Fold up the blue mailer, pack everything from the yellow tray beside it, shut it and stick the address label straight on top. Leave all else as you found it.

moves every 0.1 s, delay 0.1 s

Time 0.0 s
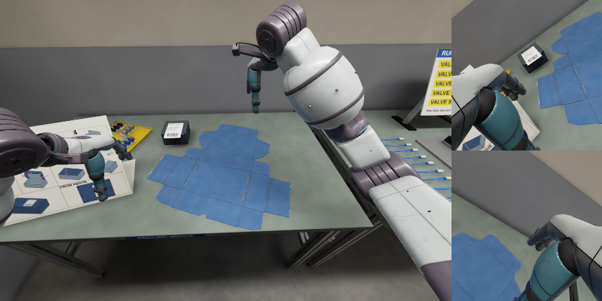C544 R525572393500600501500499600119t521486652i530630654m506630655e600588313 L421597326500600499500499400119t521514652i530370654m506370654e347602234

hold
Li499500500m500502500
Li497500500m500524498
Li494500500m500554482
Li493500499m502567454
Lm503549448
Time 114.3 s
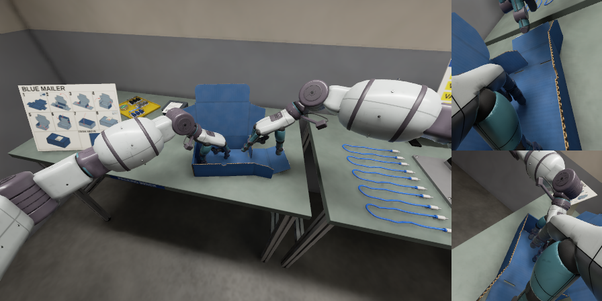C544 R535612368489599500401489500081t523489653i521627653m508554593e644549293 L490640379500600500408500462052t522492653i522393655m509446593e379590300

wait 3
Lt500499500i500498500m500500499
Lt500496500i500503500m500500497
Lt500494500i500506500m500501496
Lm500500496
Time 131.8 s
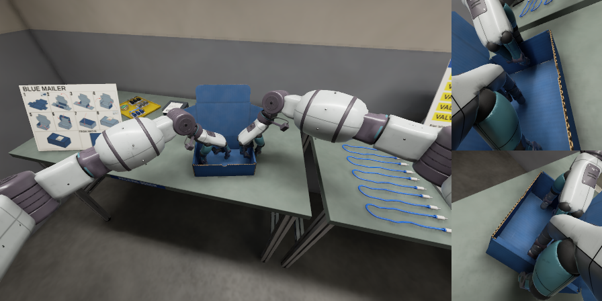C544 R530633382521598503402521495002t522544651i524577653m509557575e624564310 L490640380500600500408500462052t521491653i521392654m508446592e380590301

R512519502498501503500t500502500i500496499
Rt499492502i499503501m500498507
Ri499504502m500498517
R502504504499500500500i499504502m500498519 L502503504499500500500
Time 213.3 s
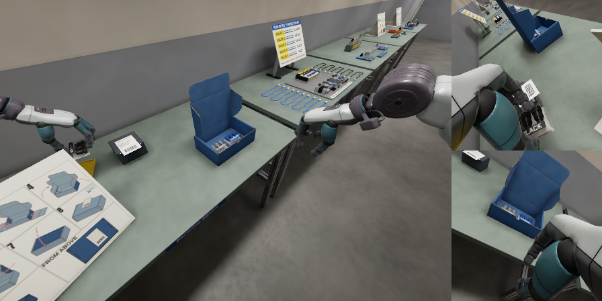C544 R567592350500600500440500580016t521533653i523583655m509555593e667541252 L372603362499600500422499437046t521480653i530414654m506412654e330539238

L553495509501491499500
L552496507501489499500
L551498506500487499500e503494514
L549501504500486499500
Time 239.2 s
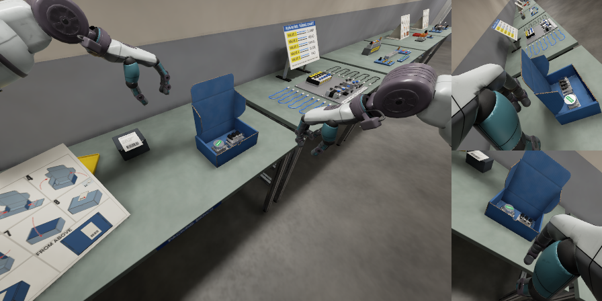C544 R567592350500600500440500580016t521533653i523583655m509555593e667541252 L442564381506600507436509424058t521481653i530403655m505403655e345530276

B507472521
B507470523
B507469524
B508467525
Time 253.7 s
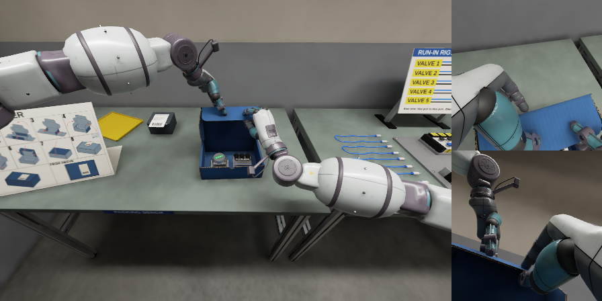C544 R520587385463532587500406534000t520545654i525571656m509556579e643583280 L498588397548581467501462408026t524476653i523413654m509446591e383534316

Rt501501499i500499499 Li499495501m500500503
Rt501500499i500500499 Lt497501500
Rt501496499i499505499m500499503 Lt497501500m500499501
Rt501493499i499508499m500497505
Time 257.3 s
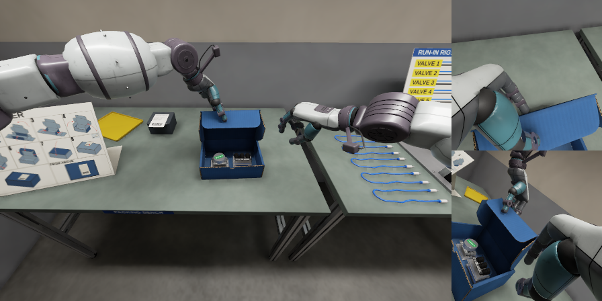C544 R554589362479592532438462568016t521533653i523583655m509555593e667536251 L498591391547580463502457410024t522475653i523416654m509445585e381535315

R511507506488490490500e493486518 L499504501
R511506507488490490500e491487521
R510508507487490490500
R510507507487490489500
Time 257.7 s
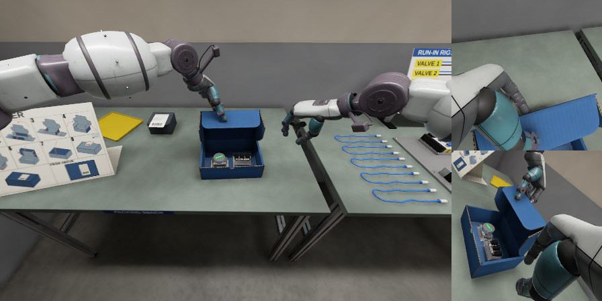C544 R560593364491599511423486562016t521533653i523583655m509555593e663528262 L498591391547580463502457410024t522475653i523416654m509445585e381535315

R510507506489491490500
R506504504493495494500
hold
hold
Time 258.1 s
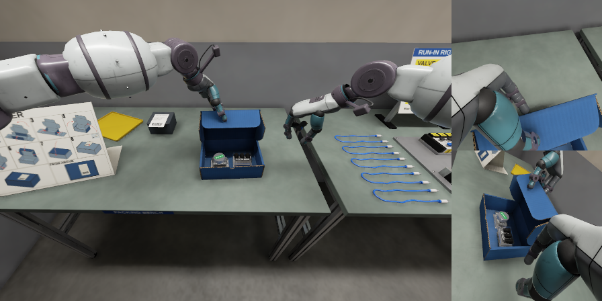C544 R563595365500600500417500556016t521533653i523583655m509555593e660526267 L498591391547580463502457410024t522475653i523416654m509445585e382535315

R499500500500500500500
hold
R499502502500499501500
R497504508503495506500
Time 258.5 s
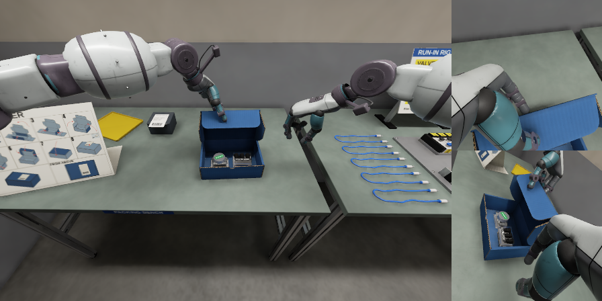C544 R563595365500600500417500556016t521533653i523583655m509555593e660526268 L498591391547580463502457410024t522475653i523416654m509445585e381535315

R495506514505491512500
R495508516506490514500
R495509517506490514500
R494509517506490514500
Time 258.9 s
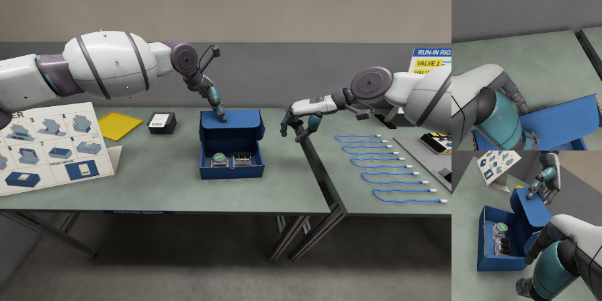C544 R559597372481598507412480542016t521533653i523583655m509555593e659535269 L498591391547580463502457410024t522475653i523416654m509445585e381535315

R494509517506490515500e496523508
R494509517506490515500
R493508516506491513500
R487507511505493510500
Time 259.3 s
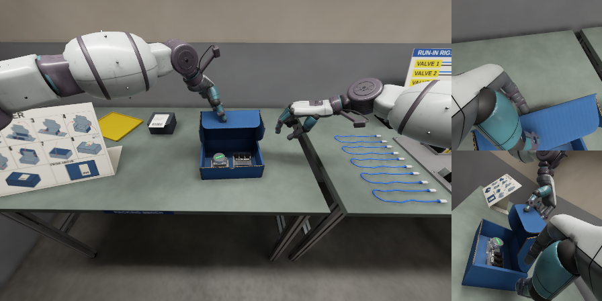C544 R556600378462592510412461528016t521533653i523583655m509555593e658542273 L498591391547580463502457410024t522475653i523416654m509445585e381535315

R482504506503496506500e493522509
R482502503e494514508 L499503500
R484502500e496505506
R487500500e497500505
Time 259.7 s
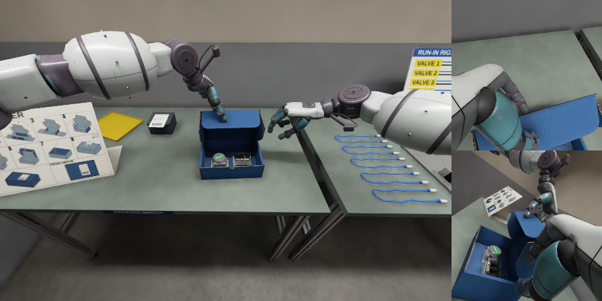C544 R549601380455588511414453522016t521533653i523583655m509555593e655551277 L498591391547580463502457410024t522475653i523416654m509445585e381535315

R489501500e497499505
R490500501
R491501499 L499504499502500500500
R495506493 L499505490509499500500
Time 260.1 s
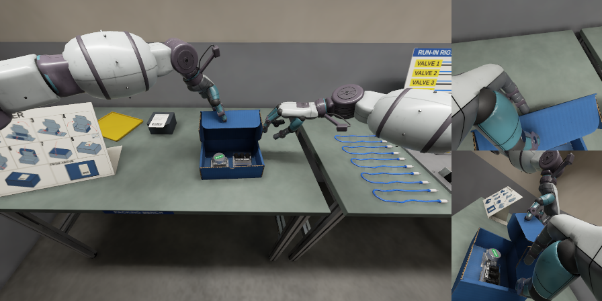C544 R544601380455588512414453522016t521533653i523583655m509555593e654550279 L498591391547580463502457410024t522475653i523416654m509445585e381535315

R498510488 L499507480515498500500
R500512486 L499509476517499500500e477500483
R500511488 L500510478517500500500e479502484
R500508494 L500508487510500499500t499492499i500502500
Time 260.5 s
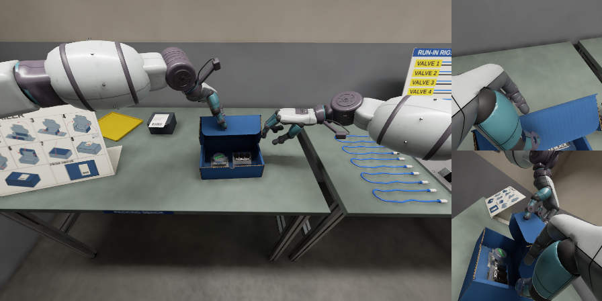C544 R544605375455588512414453522016t521533653i523583655m509555593e655552276 L498593383546587484503481402023t522474653i523416654m509445585e372534309

L499506496503499499500
Lt499492499
R500501501
hold
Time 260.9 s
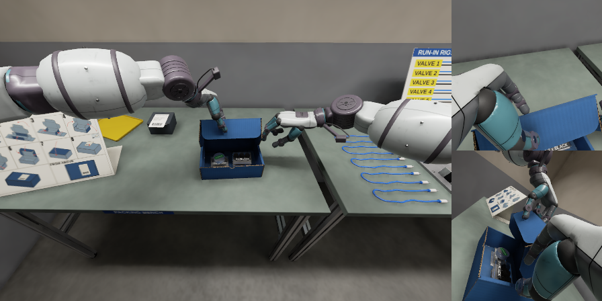C544 R544606374455588512414453522016t521533653i523583655m509555593e655552275 L498594382547587487503484401022t522474653i523417654m509445584e371535308

L500500500500500500500
hold
Li500502500
Lt500494499i500503499
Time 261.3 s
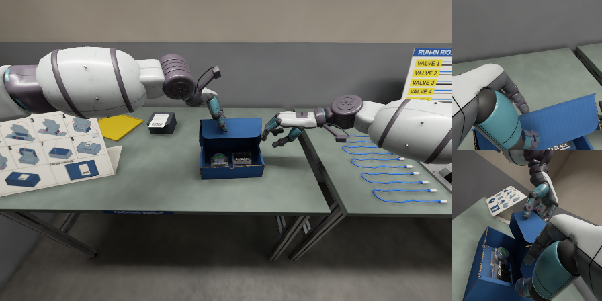C544 R544606374455588512414453522016t521533653i523583655m509555593e656552275 L498593382547587487503484401021t522472653i523417654m509445585e371535308

hold
R500502500 L499505498503499500500m500501500
R501507497500499500500 L500511491509499500500
R501511494 L500516484514499500500m500500499
R501512493 L500518481516499500500i500501500
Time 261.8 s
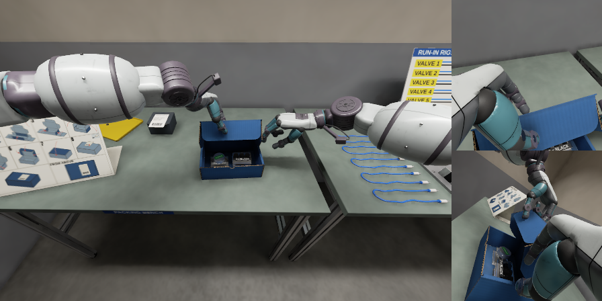C544 R544608373455588511414453521016t521533653i523583655m509555593e655553275 L499595379546588495504492400020t522472653i523418654m509446584e370536307

R502512494 L501518482516499500500e490521491
R504511496 L500518484516499500500e491524491
R505509498 L500516488514500500500e493524492
R504505499 L501511494508500499500t500492499i500502500e496515495
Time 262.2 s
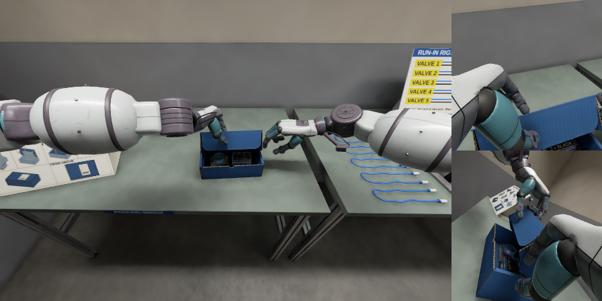C544 R545613370455588511414453521016t521533653i523583655m509555593e657555272 L499601372546587518504518402021t522472653i523418654m509445583e365546302

Le498506498
R500501501500499500500 L500503501
R500502501 Lt500493499
hold
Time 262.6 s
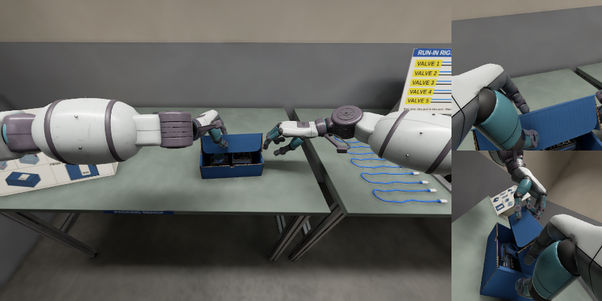C544 R546614370455588511414453520016t521533653i523583655m509555593e657556273 L499602371546586520505521402020t522471653i523417654m509445584e365548302

R505500502 L500505500502500500500t500495499i500502500m500500499
R516498506500499500500 L500512495509499501500t500496499i500501500
R523496508499500499500 L500518491514498501500t500497500m500500501
R522493506498502496500e504488497 L501520490516498501500i500499500m499501502e500532494
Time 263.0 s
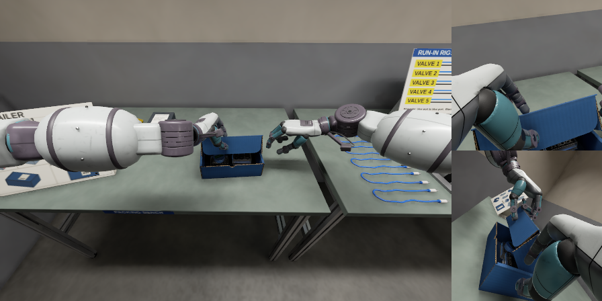C544 R552613372455589511414454520016t521533653i523583655m509555593e657555271 L499605369545584531505532405020t522472653i523417654m509445583e364554300

R516488503497504492500 L501520491516498500500m499501503e501531494
R510484500495507489500 L500519490516499500500m500500503e502531493
R507482497494508487500 L500518491515500501500
R506481496495509487500 L500517492513500501500
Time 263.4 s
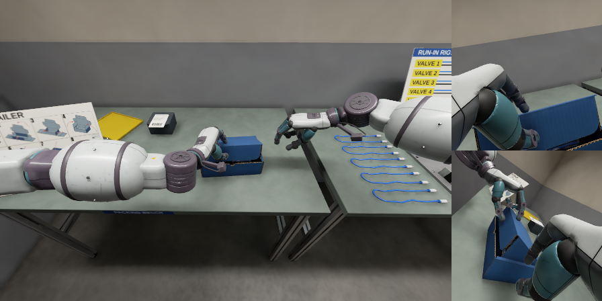C544 R557608372467594508411466529016t521533653i523583655m509555593e659548270 L499612366544576547506550414021t522471654i523414655m509446586e365564298

R506481497495509487500 L500515495511499500500i500504499
R507482497495509486500 L500509498
R507481498495509486500 L500503500502500500500i500505499
R506482498495509487500e497475504 Lt500495499i501506499m500500499
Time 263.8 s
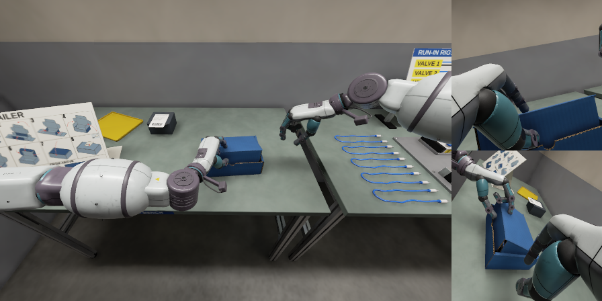C544 R562599370489599504411489545016t521533653i523583655m509555593e659535270 L499616364543570557506560421021t522471654i522414654m509445587e365573296

R505485497495508489500 Lm500500498
R503491499497504493500 Lt500494499i501507499m500500497
Lm500500497
R500501500500500500500 L500501501m500500497
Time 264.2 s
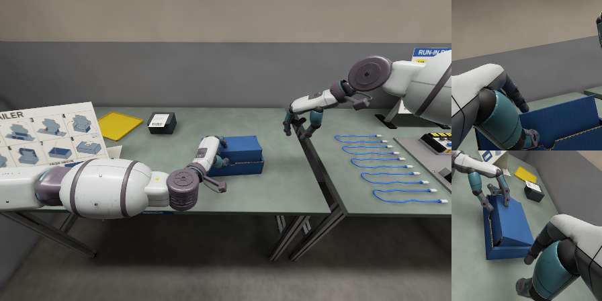C544 R564594369500600500414500552016t521533653i523583655m509555593e658529271 L500615364543570557506561421021t522471654i523415655m509445584e365573296

R500501500 Lt499495499i500505499
Lt499496499i500504499
L500500501497500500500t499497500i500502500e501494502
L500499502491500499500t500499500i500501500m500500501e500486504
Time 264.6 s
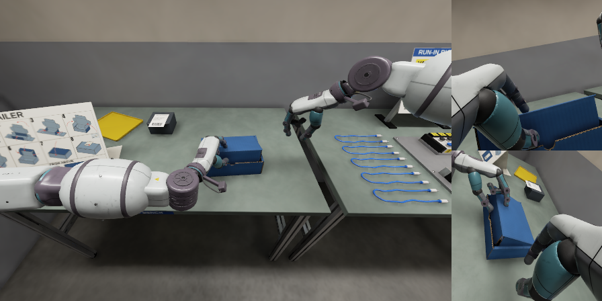C544 R563594369500600500414500552016t521533653i523583655m509555593e658529271 L499616364543571556506560420021t522471654i523415654m509445582e365573296

L500497502485500499500t501500500i500499500
L500498502482500499500t501500500
L500497502482500499500t500501500i500499500e499477507
L499499500482500499500t500502500i500499500
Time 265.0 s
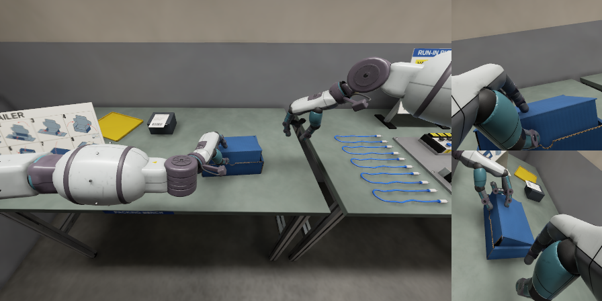C544 R563595369500600500414500552016t521533653i523583655m509555593e658530271 L500615365545581537507538408022t523472654i523413655m509445583e365564298

L499500500482500499500t500504500i500496500
L500500500482500499500t500506500i499492500m500500504e501478506
L500501499483501499500t499505500i498492500m500501507
L500505498484500499500i498493500m499500507
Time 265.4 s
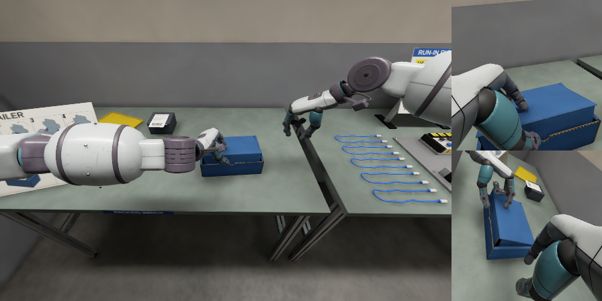C544 R563595369500600500414500552016t521533653i523583655m509555593e658529271 L500616363547587515507513401031t522478654i522406655m509446587e365555301

L500509498486500500500t499501499m499500505
L500511498488500500500m500500503e503492505
L500511499491500499500m500500502e504495504
L500510499i500501500
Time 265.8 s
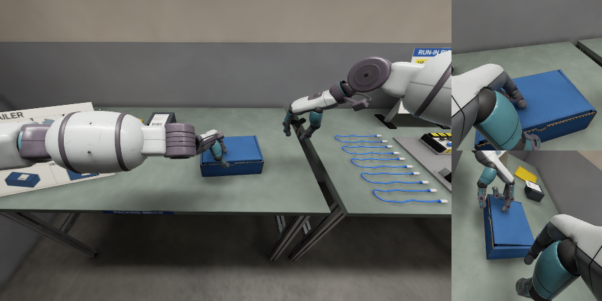C544 R563595369500600500414500552016t521533653i523583655m509555593e658529271 L500619362547588501508497400034t521478653i521402655m509446592e366552302

L500509498i500503499
L500508498m500500501
L501507499i500504499
Li500505500
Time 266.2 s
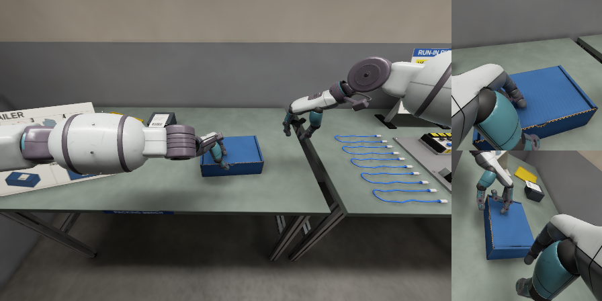C544 R563595369500600500414500552016t521533653i523583655m509555593e658530271 L500621362548588500507496400034t521478653i521401654m508446593e366553302

Li500506500
Li500506501
Li500507501
L501506498
Li500507500
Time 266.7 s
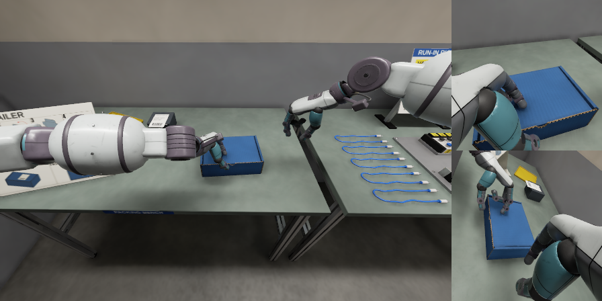C544 R563595369500600500414500552016t521533653i523583655m509555593e658530271 L499621362548588501508497400033t521478653i521403655m508446593e366554302

Li500508499
hold
R501499501 Li500508499
Li499507500
R501500501 Li499507500
hold
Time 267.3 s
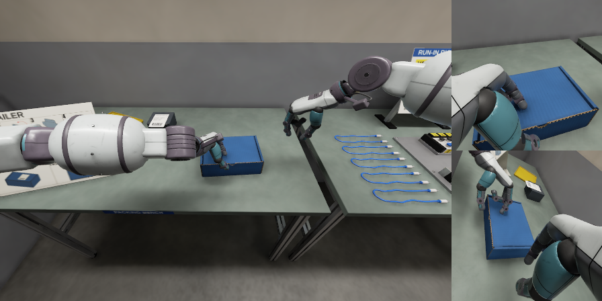C544 R564594369500600500414500552016t521533653i523583655m509555593e658529271 L499621362548588501508497400033t521478653i522405655m508446593e366554302

Li500508499
L501506498
R500500500 L500497498
L498485498
L491471499t500496500i500502500e491479494
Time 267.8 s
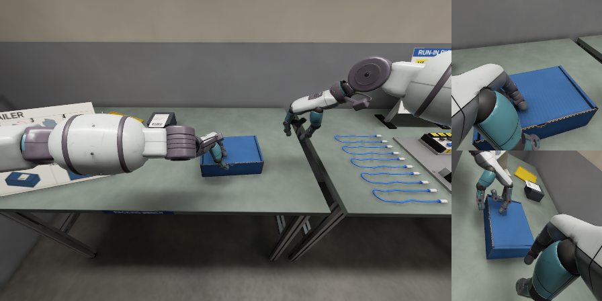C544 R564595369500600500414500552016t521533653i523583655m509555593e658530271 L499621361547588500507496400030t521478653i522410654m509446593e366553302

L482465499t500495500i500501500e484474487
L473466501501500501500t500492500i500503500e480477481
L468472505503499502500t500490500e480483479
L463481511507498504500t500496500e481488478
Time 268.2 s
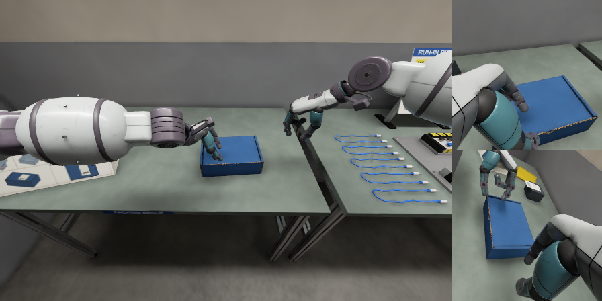C544 R564594369500600500414500552016t521533653i523583655m509555593e658530271 L492608361547588500508496400024t521474653i522413654m509446593e360545297

L459489518511497507500t500497500i500503500
L456493522513496508500t500497500
L454496523514495508500i500503500
L453497523514495508500t500501500i500499500e484503477
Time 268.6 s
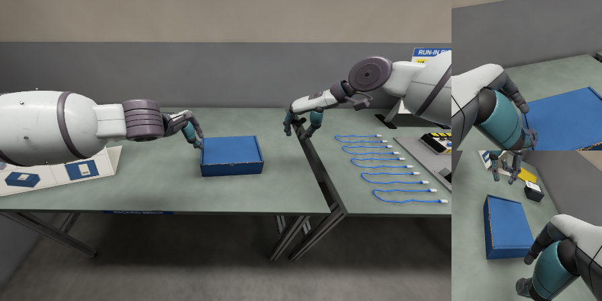C544 R564594369500600500414500552016t521533653i523583655m509555593e658529271 L472601370537591518512514402016t521467653i523416654m509446593e349543284

L454497523514495508500t500497499i500504499m500500498e485501478
L455497524515496508500t500499500i500501500m500499500e487504479
L455498523515496508500t500499500i500500501m500499500e488507479
L454498523514495508500t500495499i500503499m500500499e489508480
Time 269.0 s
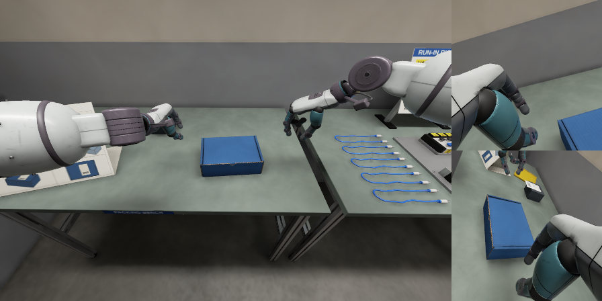C544 R564594369500600500414500552016t521533653i523583655m509555593e658529271 L454599380526589537515534407013t522465653i523418654m509446592e345543277

L454496524515495507500t500501500i500499500m500500501e491507482
L455499523515495507500t500501500i500501500e493509485
L454499524515495508500t500498500i500503500m500500499e494509487
L455498524514495508500t501491498i501510498m500501496e495508489
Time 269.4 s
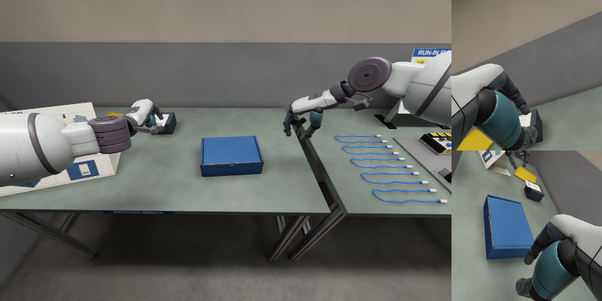C544 R564595369500600500414500552016t521533653i523583655m509555593e658530271 L433598392513581557516555418013t521465652i523418654m509445593e340546269

L456498523514496508500t500502501i500499501m500501500e496508490
L470500515510497505500t499503501i499496501m500500502e498507494
L488501506e500503499
Lt500502500
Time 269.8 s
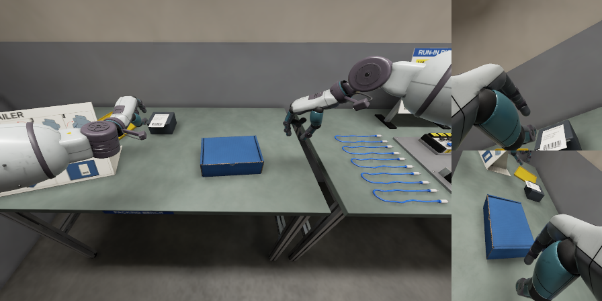C544 R564594369500600500414500552016t521533653i523583655m509555593e659530271 L415597401502570572514571431011t521464653i523419655m509446593e339549264

Lt500501500
hold
hold
hold
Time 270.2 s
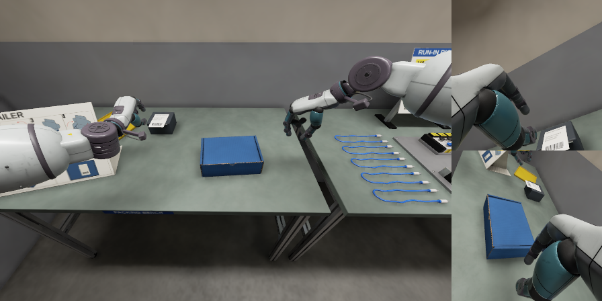C544 R564594369500600500414500552016t521533653i523583655m509555593e658529271 L415597401501570572514571431013t521465653i523418655m509445593e338549265

hold
hold
R500500499 L500517505
L499534510500500501500
